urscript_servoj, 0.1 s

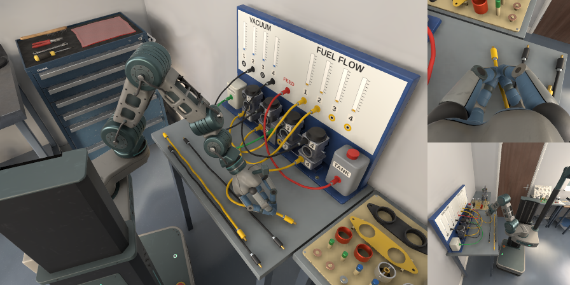R joints 61 55 24 127 19 -13 158, -162 -528 45, -56 -44 -70, -5 86 -51, 0, tips 0 -5 158, 10 0 160, 0 11 157, -12 0 156. Torso joints 549. Base. Camera -591 -282 800, 70 -14 -70, -26 -96 -7
servoj([1.0574, 0.9664, 0.4148, 2.2129, 0.3260, -0.2221, 2.7524])
rq_move(255)
set_thumb([0.000, -0.005, 0.158])
set_index([0.010, 0.000, 0.160])
set_middle([0.000, 0.011, 0.157])
set_ring([-0.012, 0.000, 0.156])
set_torso([0.549])
set_base([0.000, 0.000, 0.0000])

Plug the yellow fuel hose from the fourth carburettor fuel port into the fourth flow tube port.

servoj([1.0532, 0.9675, 0.4810, 2.2066, 0.3325, -0.2789, 2.7744])
set_thumb([0.000, 0.034, 0.124])
set_index([-0.043, 0.000, 0.103])
set_middle([0.000, -0.037, 0.108])
set_ring([0.036, 0.000, 0.108])
